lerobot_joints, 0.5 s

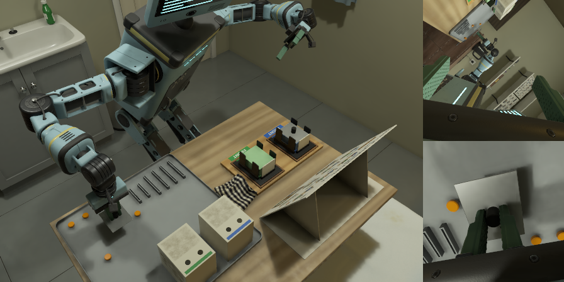R joints 110 118 -87 111 -88 83 12, 242 -631 75, 0 -1 -100, -33 -95 1, 17. L joints 79 72 -41 106 -27 68 -127, 451 243 255, -4 -98 -20, 55 -19 81, 110. Torso joints 367. Base. Camera 875 -1040 1029, -38 61 -69, 86 50 -4
{"right_j1.pos": 110.0, "right_j2.pos": 117.9, "right_j3.pos": -87.2, "right_j4.pos": 110.6, "right_j5.pos": -88.3, "right_j6.pos": 82.9, "right_j7.pos": 11.7, "right_grip.pos": 16, "left_j1.pos": 79.4, "left_j2.pos": 71.7, "left_j3.pos": -41.0, "left_j4.pos": 105.9, "left_j5.pos": -27.1, "left_j6.pos": 68.2, "left_j7.pos": -127.2, "left_grip.pos": 100, "t1.pos": 366.8, "forward.pos": 0.0, "left.pos": 0.0, "turn_left.pos": 0.0}

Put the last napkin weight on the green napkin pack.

{"right_j1.pos": 110.0, "right_j2.pos": 102.2, "right_j3.pos": -79.7, "right_j4.pos": 122.9, "right_j5.pos": -87.9, "right_j6.pos": 89.7, "right_j7.pos": 40.1, "right_grip.pos": 6, "left_j1.pos": 79.2, "left_j2.pos": 71.8, "left_j3.pos": -41.0, "left_j4.pos": 105.9, "left_j5.pos": -27.0, "left_j6.pos": 68.2, "left_j7.pos": -127.4, "left_grip.pos": 100, "t1.pos": 367.5, "forward.pos": -0.1, "left.pos": -0.1, "turn_left.pos": 0.0}
